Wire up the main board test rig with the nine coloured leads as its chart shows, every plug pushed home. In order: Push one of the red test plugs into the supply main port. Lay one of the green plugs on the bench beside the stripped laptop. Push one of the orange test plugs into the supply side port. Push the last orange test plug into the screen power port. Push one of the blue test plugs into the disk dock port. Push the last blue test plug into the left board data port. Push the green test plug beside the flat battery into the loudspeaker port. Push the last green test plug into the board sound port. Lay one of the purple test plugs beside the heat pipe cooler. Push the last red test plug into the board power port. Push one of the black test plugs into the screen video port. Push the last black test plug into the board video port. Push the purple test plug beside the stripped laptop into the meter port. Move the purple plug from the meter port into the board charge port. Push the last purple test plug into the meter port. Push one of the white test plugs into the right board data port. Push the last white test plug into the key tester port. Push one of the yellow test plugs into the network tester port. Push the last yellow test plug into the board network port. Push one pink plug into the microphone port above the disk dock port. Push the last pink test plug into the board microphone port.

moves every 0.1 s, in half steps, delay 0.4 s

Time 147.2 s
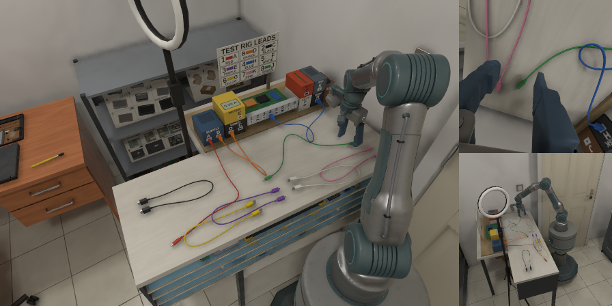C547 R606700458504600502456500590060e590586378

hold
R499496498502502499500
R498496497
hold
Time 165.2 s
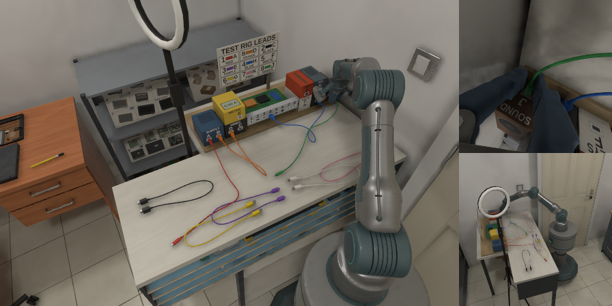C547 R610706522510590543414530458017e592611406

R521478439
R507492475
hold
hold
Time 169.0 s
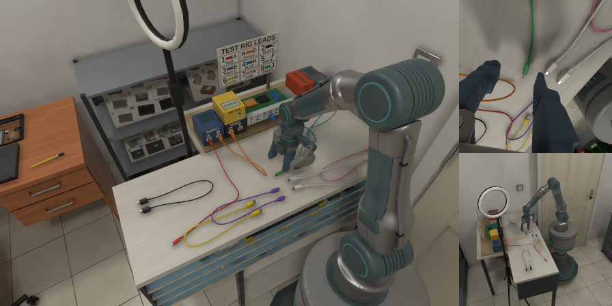C547 R540702419496600497556500417060e570575353

R490526517466506475460
R490524514466508475466
R494520512471506479500
R496516508479504483500
R501518497489502491500
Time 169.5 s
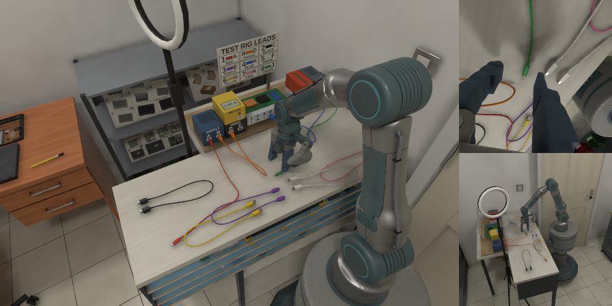C547 R539704420504599485554485417034e564581365

R503522491
R505522489
R504520492
R503514493
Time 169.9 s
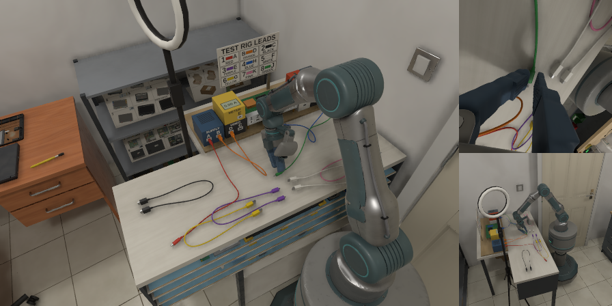C547 R537709423518592466547462421012e557589378

R504510495
hold
hold
R504506495498500501496
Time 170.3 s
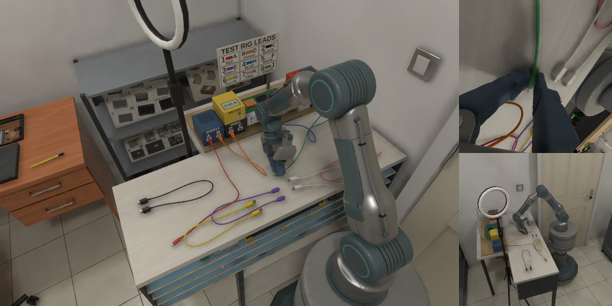C547 R538714421518592465547461421012e556590379

hold
R503504493497500499500
hold
hold
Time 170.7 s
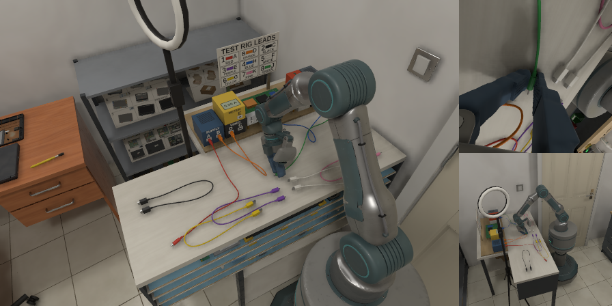C547 R538714421518593467547462420011e556590379

R504496495498500501497
R504484495
R501466497
R499454498
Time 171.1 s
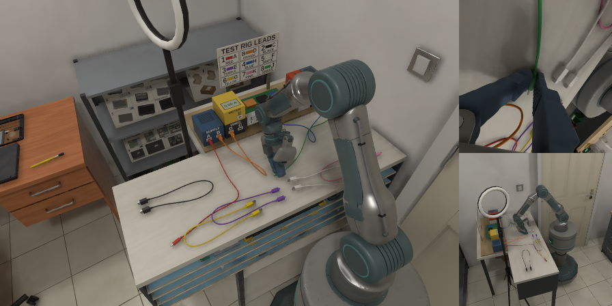C547 R538714421518592466547462421008e556590379

R500454500
R502464499
R502478499
hold
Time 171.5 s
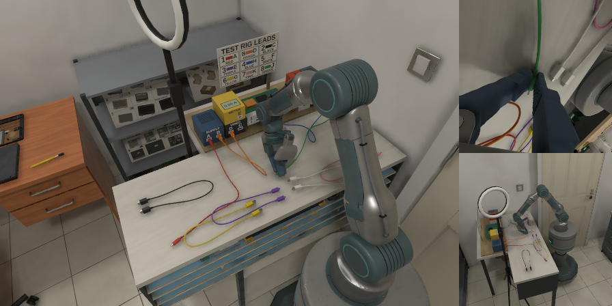C547 R538710421517592465547461421008e558588376

hold
hold
R522486511502518499500
R543472524502538499500
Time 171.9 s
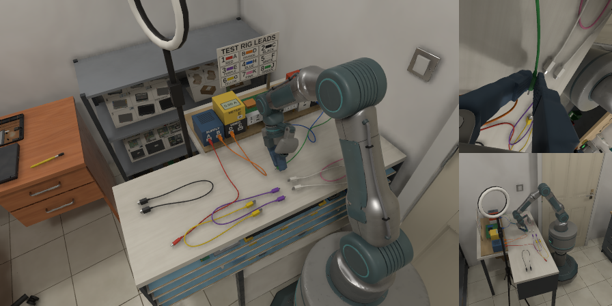C547 R538704421517592465547461421008e559586374

R559462537500550500500
R563460542500554500500
R561462550500556500500
R557464555500556500500
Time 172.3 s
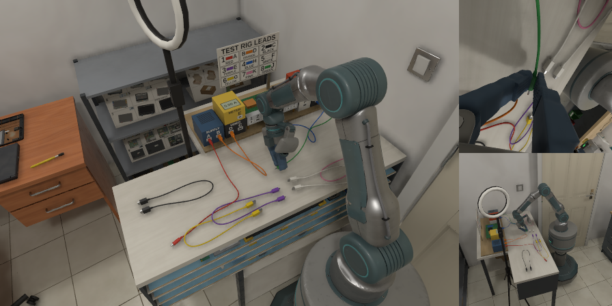C547 R541702423515592464540461417008e562586375

R552468561500556500500
R548472566502554499500
R543476573502552499500
R541476577502552499500
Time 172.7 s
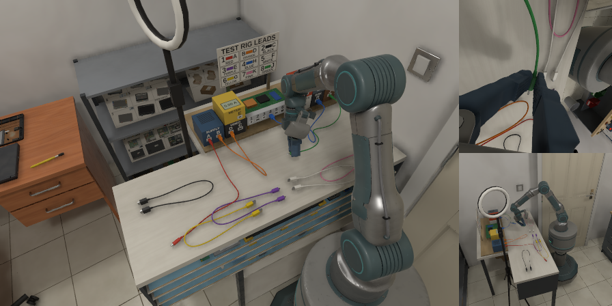C547 R554694433499592461505461408008e572586378

R537478579500550500500
R537480579502550499500
R535480583505552497500
R531480583510552493500
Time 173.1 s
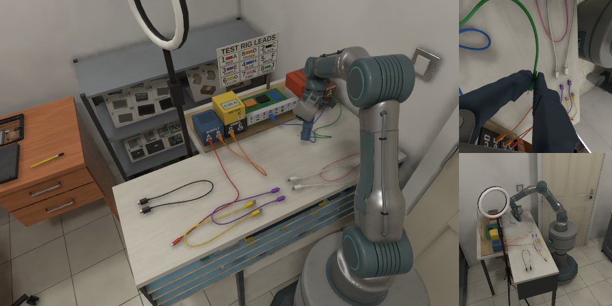C547 R564689448484592464468461413008e579590385

R518490582518550483500
R504506580522546472500
R493536568523538470500
R490562556520528472500
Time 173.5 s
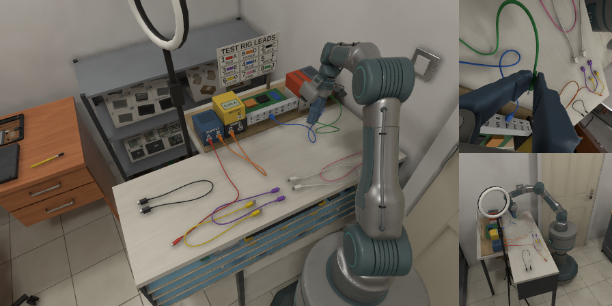C547 R572684466474593474438463431008e585596392

R485570552514518478500
R480562552509512484500
R480546548506506491500
R482530537
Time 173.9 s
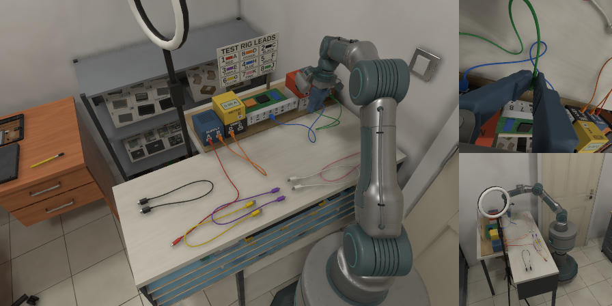C547 R573689482486599493414484451008e581599396

R486512519
hold
hold
hold
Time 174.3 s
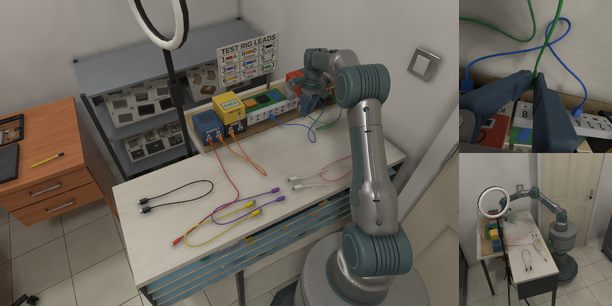C547 R570701492495600498409494458008e578606402

hold
hold
R493496507501500502500
R484494516501498502500
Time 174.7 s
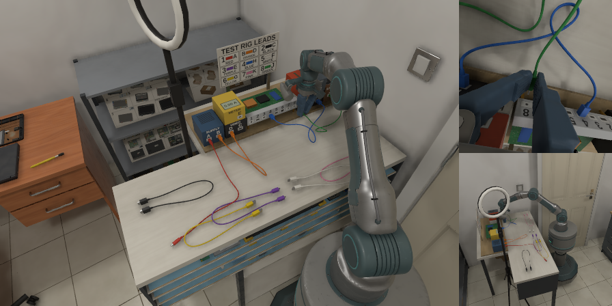C547 R568703495495600499410495458008e577608404

R485496517
R490496514
R494496509
R495496506
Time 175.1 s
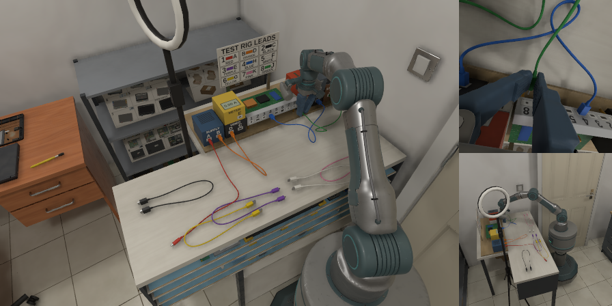C547 R567702497494600499410495457008e576610405

R493498505
R495498503
hold
hold
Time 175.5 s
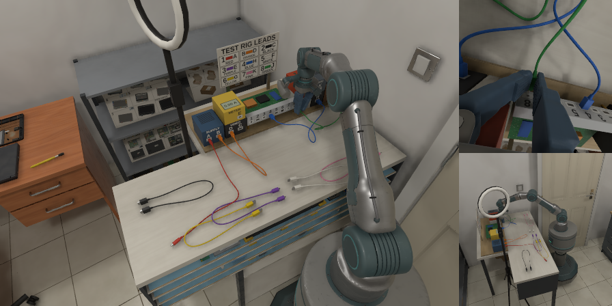C547 R565702499494600499410495457008e575612407

hold
hold
hold
R498494497
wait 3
R499494498501500502500
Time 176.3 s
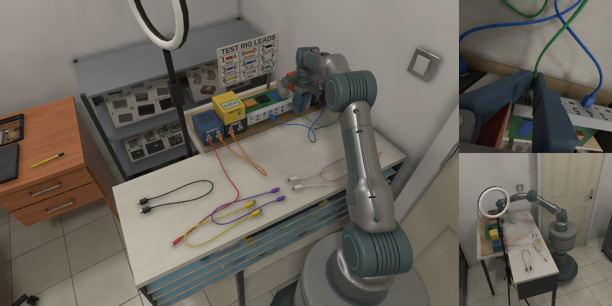C547 R565702500494600499410495457008e575613408

hold
hold
R497496502
R495496506
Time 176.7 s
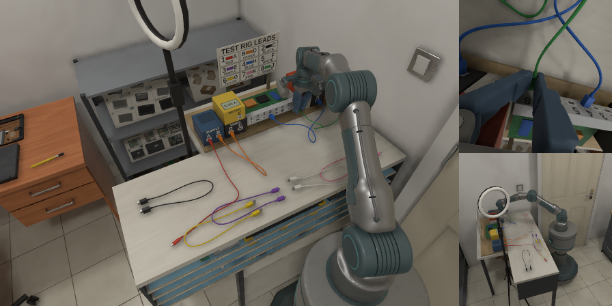C547 R565702500494600499410495457008e575613408

R495498506
hold
hold
hold
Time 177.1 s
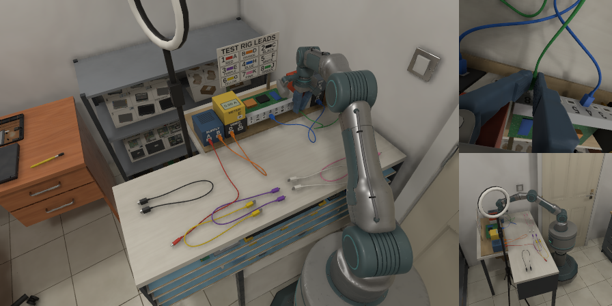C547 R564702500494600499410494457008e575614409

R497498499500500500509
hold
hold
hold
hold
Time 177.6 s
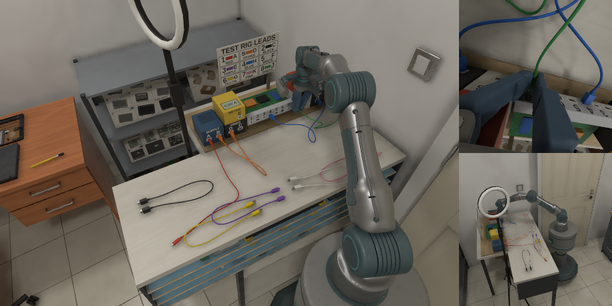C547 R564702501494600499410494457008e575614409

hold
R502500492503500501500
R506508484506500501500
R506508481507500503500
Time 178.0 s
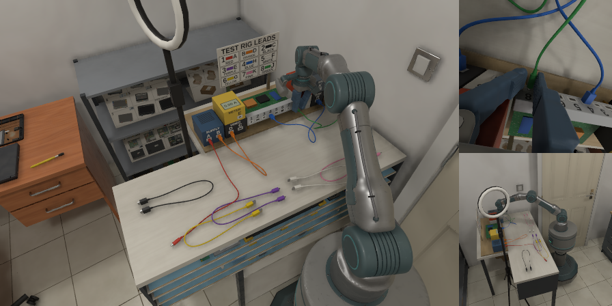C547 R564702502494600499410494457017e575615409

hold
hold
hold
hold
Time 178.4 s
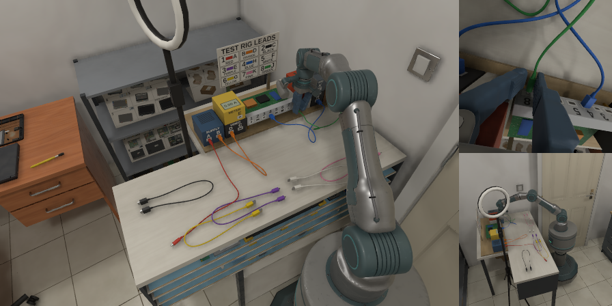C547 R565704499493600502410494457017e576611406

hold
R502488489
R506476481
R515464468
R519458458
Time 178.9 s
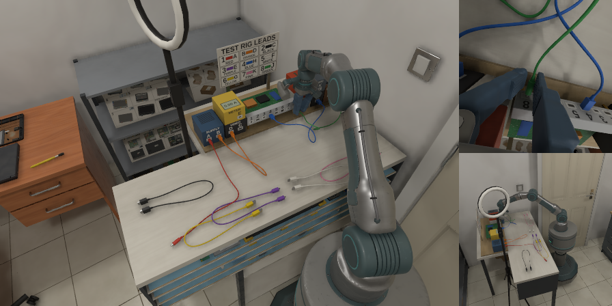C547 R565704499492600503410494457017e576611406

R522452451
R522454454
R513470469
hold
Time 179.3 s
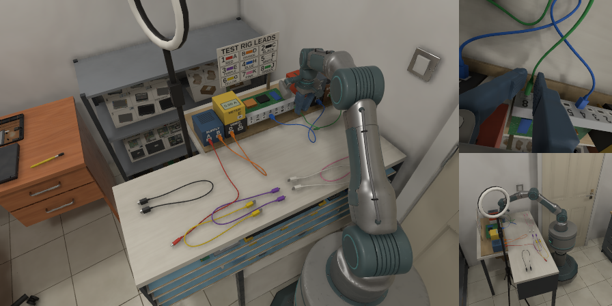C547 R567699495492600503410494457017e577604400

hold
hold
R482512530505504489500
R465526558509506482500
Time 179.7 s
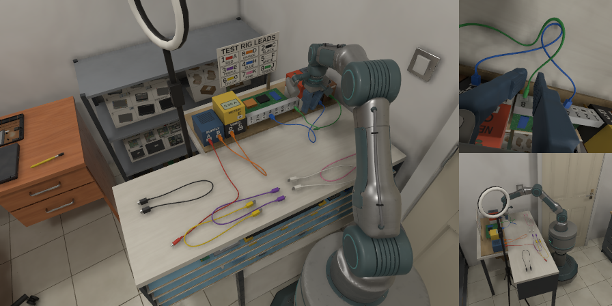C547 R571691487492600503410494457017e579598394

R464534554507504485500
R483528529
R498522511
R499524506
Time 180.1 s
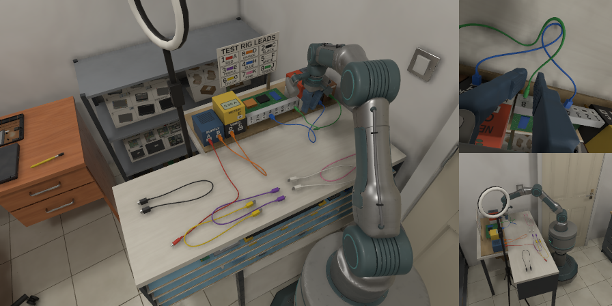C547 R568694492497600505409499458017e575602399

R498522504
R498520504
R500510500
R499502498
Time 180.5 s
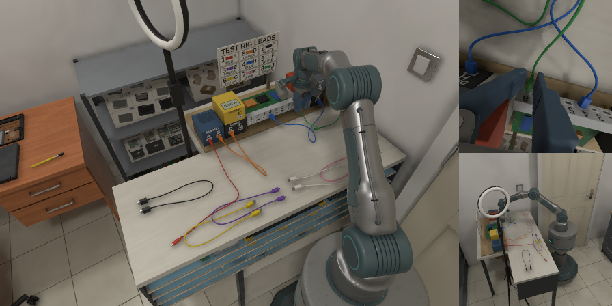C547 R565700498501600507409504459017e573607403

hold
hold
hold
R501496497502500499483
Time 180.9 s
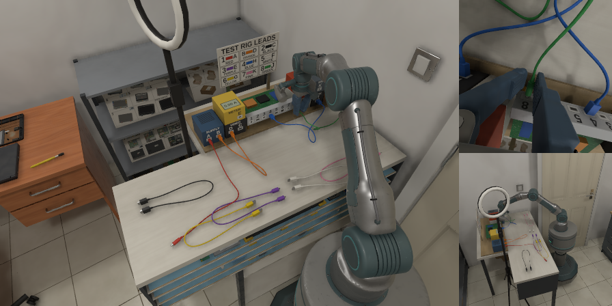C547 R565704499501600507409504459017e573608404

hold
hold
hold
R499496498499500498500
R499496503495498496500
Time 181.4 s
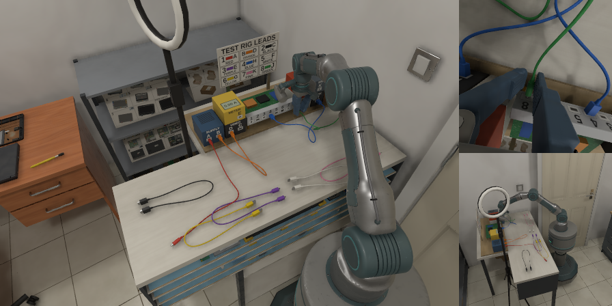C547 R565704499502600508409505459011e573608404

R500494507491496494500
R498496511
R496498512
R495498511500500500500
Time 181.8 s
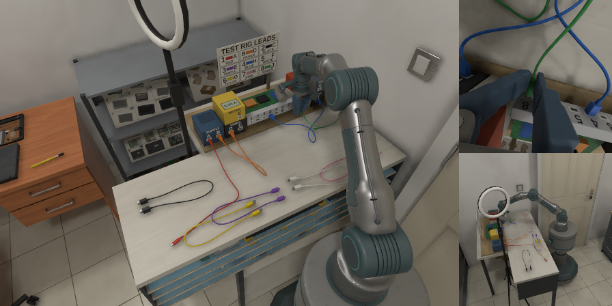C547 R565704499503600506409505459010e573609405

R497498509
hold
hold
R502498499
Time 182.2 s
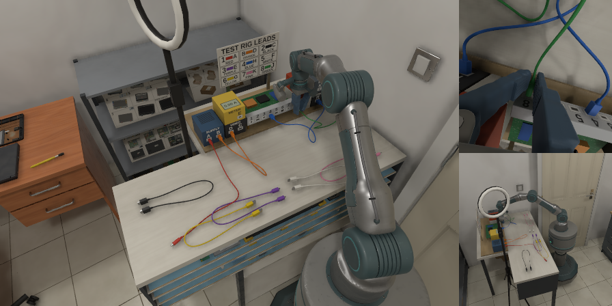C547 R565704500505600502410505457010e572613408

R503498498
R502498496
hold
hold
R503498498500500500540
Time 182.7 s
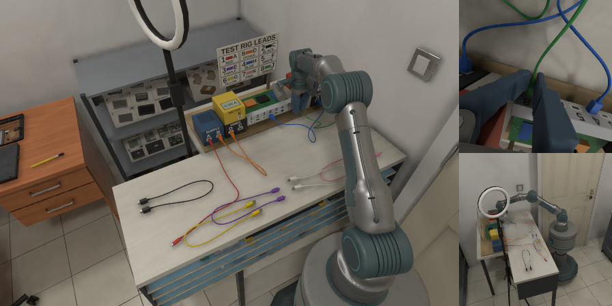C547 R565704501504600502410505457010e572613407

hold
R502498499
hold
hold
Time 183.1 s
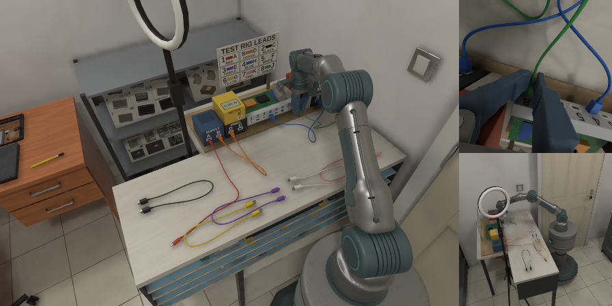C547 R565704501504600503410505457010e572612407

hold
hold
hold
R501492497
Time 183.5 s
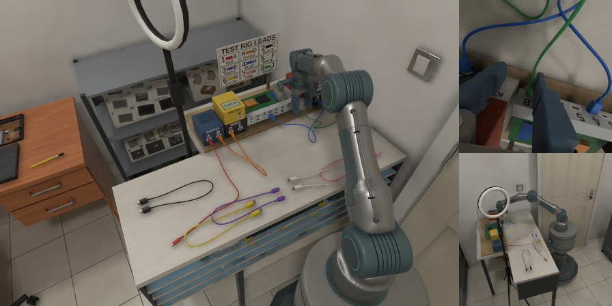C547 R565704501504600502410505457050e572613407

R499480496
R498464497
R498450497
R507448478
R522456441
R527470433
R516484460
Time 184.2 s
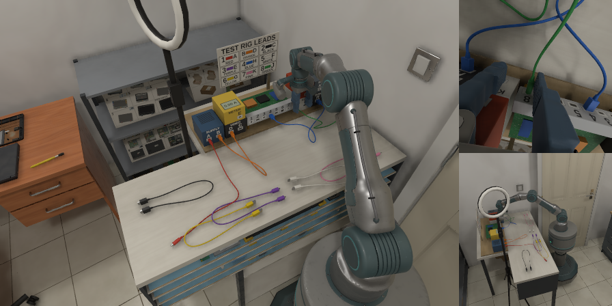C547 R565699500504600503410505457050e572611406

hold
hold
hold
R486492459500486500510
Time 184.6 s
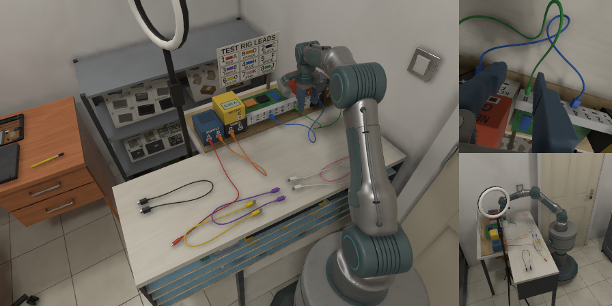C547 R569691491504600503410505457050e575600397

R474490420501470502500
R465486393501458502500
R463488382499452503500
R460490379498450501500
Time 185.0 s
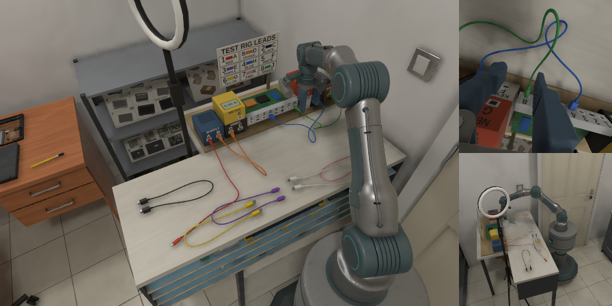C547 R569692491504600503410505457050e575601397

R460488379498450501500
R459490377497450502500
R459494377497450502500
R460504379497450502500
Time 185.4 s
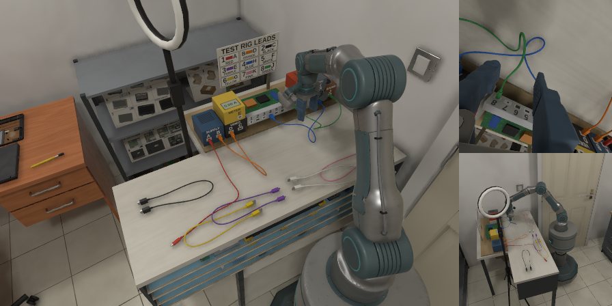C547 R562690468502600505428504431060e573585376

R460512379497450502500
R462522381495452503500
R462526381495452503500
R462530381497452502500
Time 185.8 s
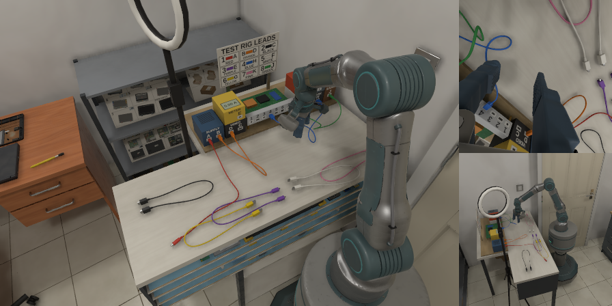C547 R554689443499600505458504409060e573576357

R463530382497452502500
R466528390497454502500
R468526401497458502500
R475520418496466501500
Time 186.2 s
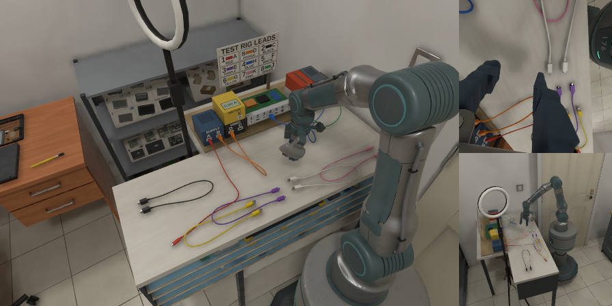C547 R546694418497600502493502400060e575573342

R480514439496476501500
R489506466497488502500
hold
hold
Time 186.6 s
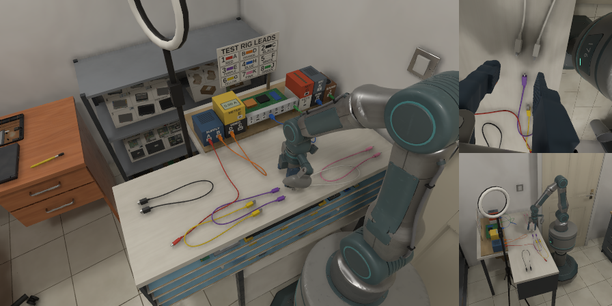C547 R539701395496600501525502403060e576572334

R500498500
hold
hold
R500500500
